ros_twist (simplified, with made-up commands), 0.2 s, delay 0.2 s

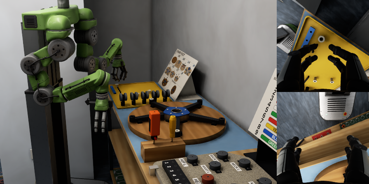R 266 -180 53, 0 0 -100, 0 100 0, 126, tips 18 -74 147, 18 74 147, -18 74 147, -18 -74 147. L 187 607 72, 6 -4 -100, 61 79 0, 30, tips 18 23 146, 18 -23 147, -18 -23 146, -18 23 147. Base. Camera 708 -1777 782, -15 94 -32, 99 16 -1

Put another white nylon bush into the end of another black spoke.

right_twist: {linear: {x: 0.000, y: 0.000, z: 0.000}, angular: {x: 0.00, y: 0.00, z: 0.00}}
right_gripper: {position: 0.126}
right_thumb: {thumb_x: 0.000, thumb_y: 0.000, thumb_z: 0.000}
right_index: {index_x: 0.000, index_y: 0.000, index_z: 0.000}
right_middle: {middle_x: 0.000, middle_y: 0.000, middle_z: 0.000}
right_ring: {ring_x: 0.000, ring_y: 0.000, ring_z: 0.000}
left_twist: {linear: {x: -0.003, y: 0.000, z: -0.006}, angular: {x: -0.01, y: -0.01, z: 0.00}}
left_gripper: {position: 0.030}
left_thumb: {thumb_x: 0.000, thumb_y: 0.000, thumb_z: 0.000}
left_index: {index_x: 0.000, index_y: 0.000, index_z: 0.000}
left_middle: {middle_x: 0.000, middle_y: 0.000, middle_z: 0.000}
left_ring: {ring_x: 0.000, ring_y: 0.000, ring_z: 0.000}
cmd_vel: {linear: {x: 0.000, y: 0.000}, angular: {z: 0.00}}
